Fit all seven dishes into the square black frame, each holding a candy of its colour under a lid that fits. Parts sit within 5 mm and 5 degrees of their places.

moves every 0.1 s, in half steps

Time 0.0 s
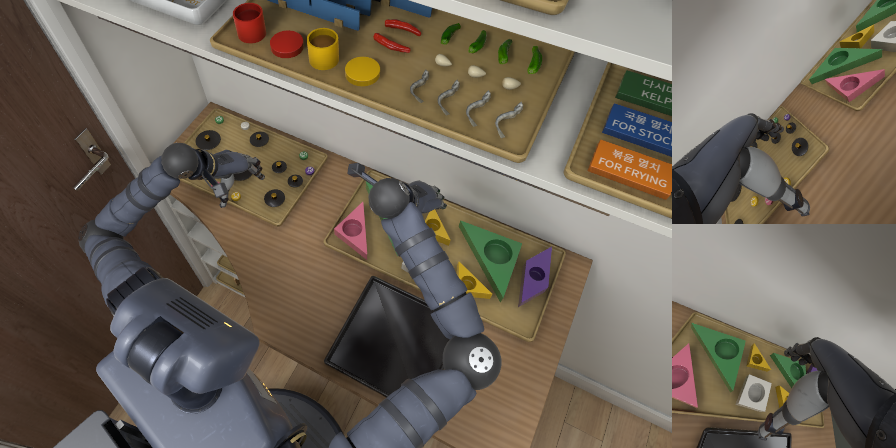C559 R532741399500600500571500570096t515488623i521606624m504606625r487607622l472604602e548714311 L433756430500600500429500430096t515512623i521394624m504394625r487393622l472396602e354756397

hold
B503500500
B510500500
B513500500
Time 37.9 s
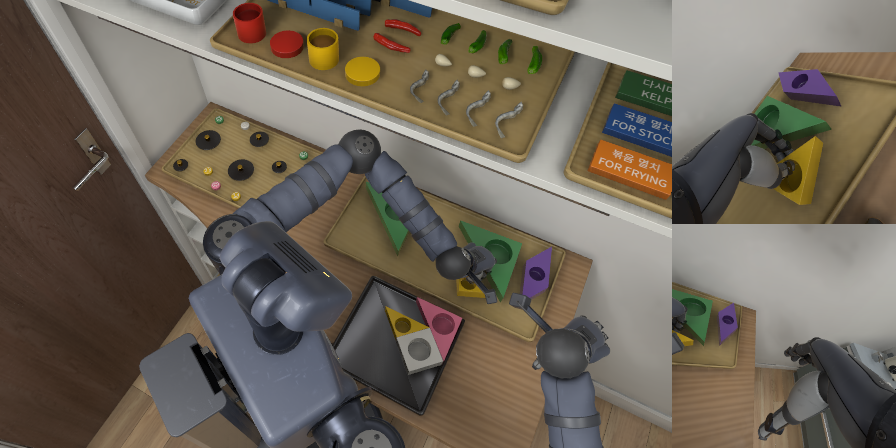C559 R597741324500600500584500554096t515488623i521606624m504606625r487607622l472604602e576720234 L576795386500600500420501439000t515462624i523447625m507447625r490458558l479460553e504716424

L497440497
L494432492499502501500r500499499l500499499
L486434475499514501500
L470452445500530500500
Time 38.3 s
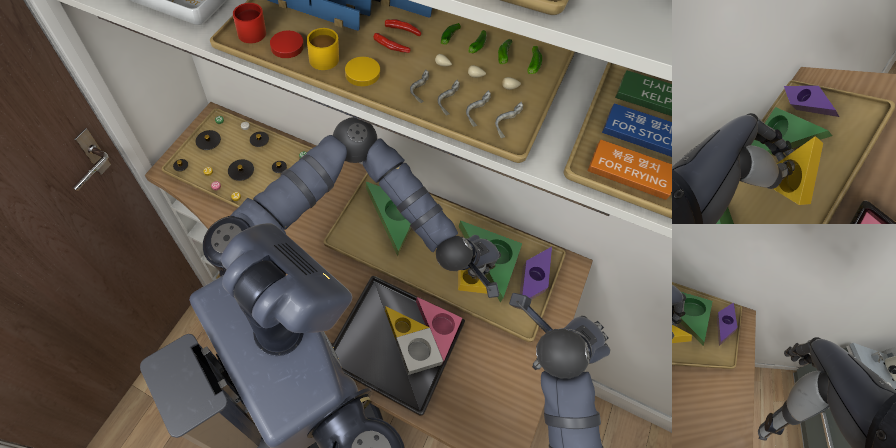C559 R597741324500600500584500554096t515488623i521606624m504606625r487607622l472604602e576721235 L574781382500600500416500445000t515462624i523447625m506447625r490458556l478459551e502708425

L459468422500540500500e497470497
L454476408500546500500
L452484404500550500500
L451490405500550500500e509492489
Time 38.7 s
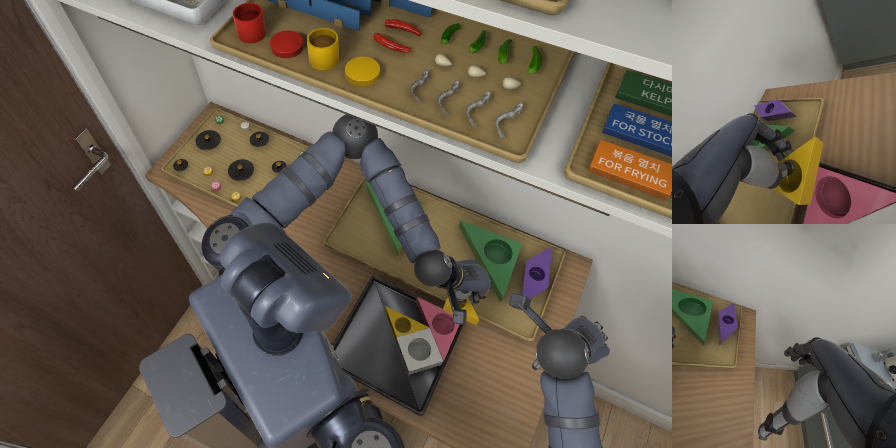C559 R597741324500600500584500554096t515488623i521606624m504606625r487607622l472604602e576721235 L564777362501600500402501478000t515462624i523447625m506447625r490458556l478459551e502703424

L451496405499548501500e516490479
L449504404499548501500e521498473
L449510404499550501500e524506470
L451516405500550500500e527508468
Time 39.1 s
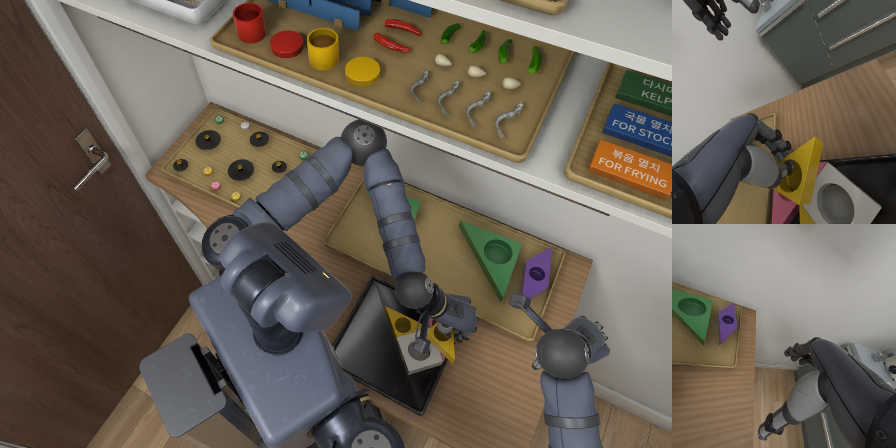C559 R597741324500600500584500554096t515488623i521606624m504606625r487607622l472604602e576721234 L553778341500600500401500515000t515462624i523447625m506447625r490458556l478459551e506702419

L454522408500548500500
L456526414499544501500
L463522429499536501500
L472518449499526501500
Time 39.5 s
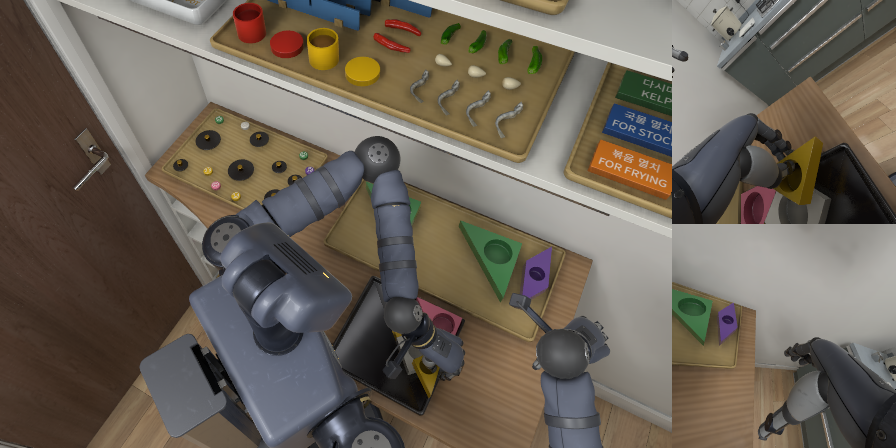C559 R597741324500600500584500554096t515488623i521606624m504606625r487607622l472604602e576721235 L544783324500600500410500544000t515462624i523447625m506447625r490458556l478459551e512706411

L483510469500516500500
L493504487
L497500497499502499500
L500500500
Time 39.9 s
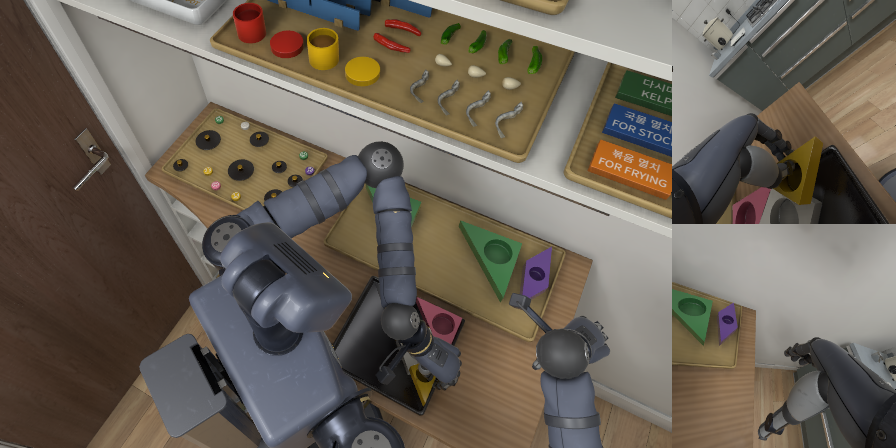C559 R597741324500600500584500554096t515488623i521606624m504606625r487607622l472604602e576721235 L543784321501600500413500549000t515462624i523447625m506447625r490458556l478459551e514708409

hold
L500508500
L500522497503504500500
L501528496503504497500e506534497
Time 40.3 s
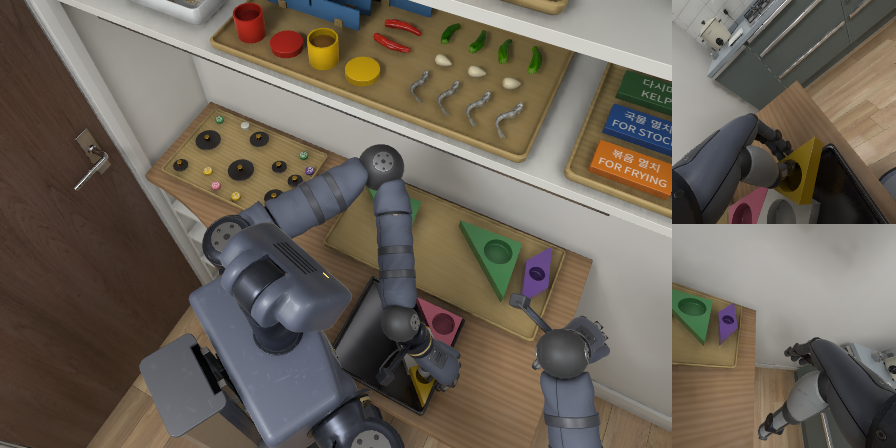C559 R597741324500600500584500554096t515488623i521606624m504606625r487607622l472604602e576721235 L543787320501600501413500550000t515462624i523447625m506447625r490458556l478459551e515709408

L500528497503502497500e504540501
L499526501e501534504
L499526504
L499524504
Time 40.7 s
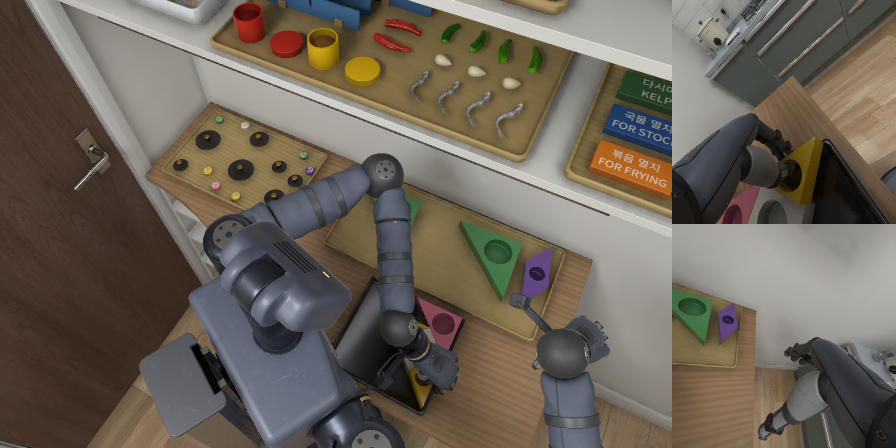C559 R597741324500600500584500554096t515488623i521606624m504606625r487607622l472604602e576720234 L543793321502600502414500550000t515462624i523447625m506447625r490458556l478459551e515717408

L499520501
L500518500
L503518500
L501514501
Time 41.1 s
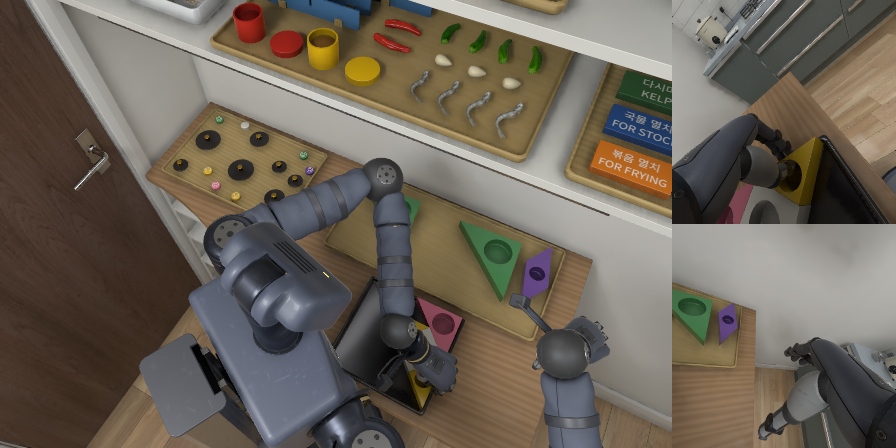C559 R597741324500600500584500554096t515488623i521606624m504606625r487607622l472604602e576720234 L543797321502600502414500550000t515462624i523447625m506447625r490458556l478459551e515721408

hold
hold
Lt501490497i499505498m499505498
Lt500497499i500502499m500502499
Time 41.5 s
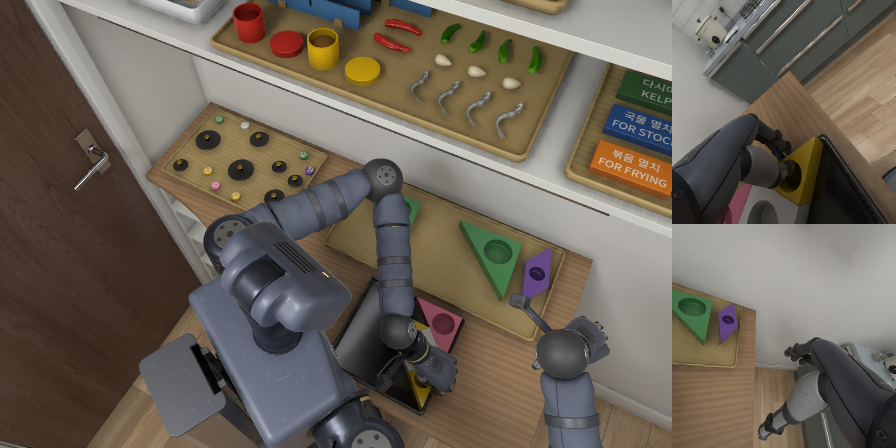C559 R597741324500600500584500554096t515488623i521606624m504606625r487607622l472604602e576720234 L543797321502600502414501550000t515462624i524447625m506447625r490458556l478459551e515721408

Lt500501500i500499500m500499500
Lt500502500i500498500m500498500
Lt500503500i500497500m500496500
Lt500504500i500496500m500496500
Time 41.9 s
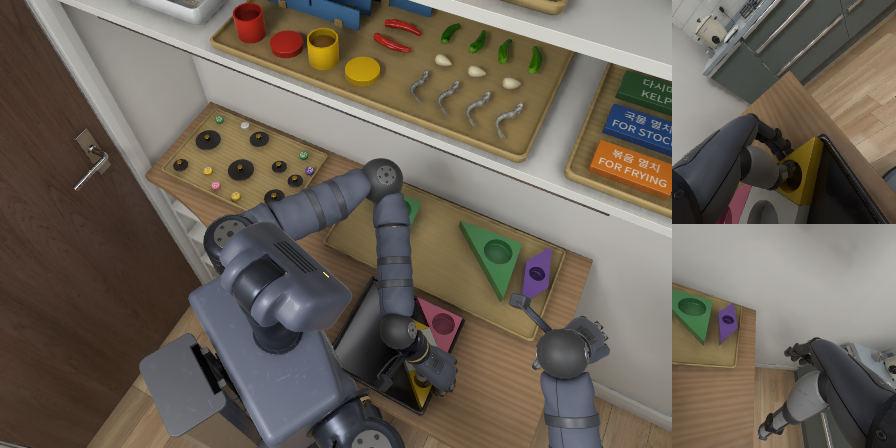C559 R597741324500600500584500554096t515488623i521606624m504606625r487607622l472604602e576720234 L543797321502600502414500550006t515465624i524444625m506444625r490458556l478459551e515721408

Lt500506500i500492500m500492500r500501502l500501501
Lt500503500r500502506l500502505
Lt500502500m500495500r500500505l500501504
Lr500501503
